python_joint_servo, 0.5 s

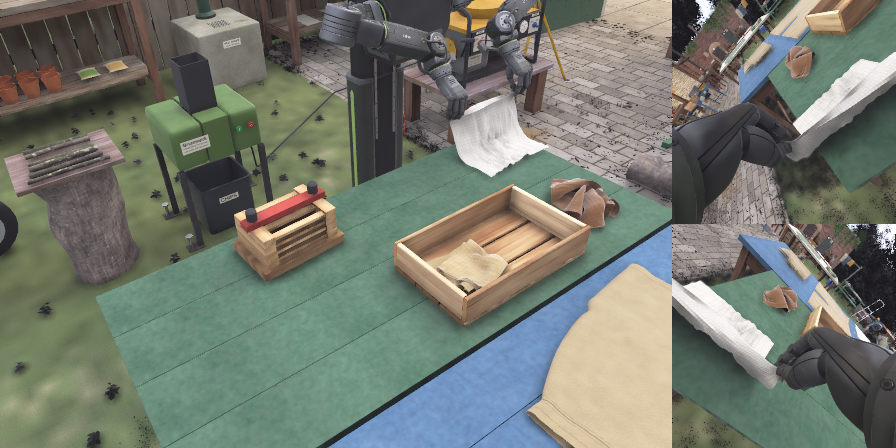R joints 117 48 -125 137 51 -68 99, 438 -147 137, 1 0 -100, 100 0 1, 0, tips 13 43 101, 18 47 106, 3 42 104, -11 39 102, -23 40 92. L joints 118 37 -126 133 53 -65 103, 447 99 138, 1 0 -100, -100 7 -1, 0, tips 13 -41 101, 19 -49 105, 3 -44 104, -11 -41 102, -23 -43 92. Torso joints 679. Base. Camera 1434 -1239 858, -67 44 -60, 59 81 -6
right.servo_j([2.044, 0.839, -2.189, 2.394, 0.891, -1.190, 1.735])
right.gripper.move(0.000)
right.move_thumb(0.013, 0.043, 0.101)
right.move_index(0.018, 0.047, 0.106)
right.move_middle(0.003, 0.042, 0.104)
right.move_ring(-0.011, 0.039, 0.102)
right.move_little(-0.023, 0.040, 0.092)
left.servo_j([2.068, 0.643, -2.197, 2.320, 0.930, -1.128, 1.804])
left.gripper.move(0.000)
left.move_thumb(0.013, -0.041, 0.101)
left.move_index(0.019, -0.049, 0.105)
left.move_middle(0.003, -0.044, 0.104)
left.move_ring(-0.011, -0.041, 0.102)
left.move_little(-0.023, -0.043, 0.092)
torso.move(0.679)
base.move(0.000, 0.000, 0.000)

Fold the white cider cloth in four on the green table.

right.servo_j([2.037, 0.839, -2.190, 2.390, 0.910, -1.184, 1.723])
right.move_thumb(0.022, 0.081, 0.064)
right.move_index(0.015, 0.014, 0.085)
right.move_middle(0.004, 0.029, 0.096)
left.servo_j([2.061, 0.643, -2.196, 2.313, 0.951, -1.123, 1.797])
left.move_thumb(0.022, -0.080, 0.064)
left.move_index(0.016, -0.018, 0.087)
left.move_middle(0.005, -0.031, 0.096)
left.move_ring(-0.011, -0.040, 0.102)
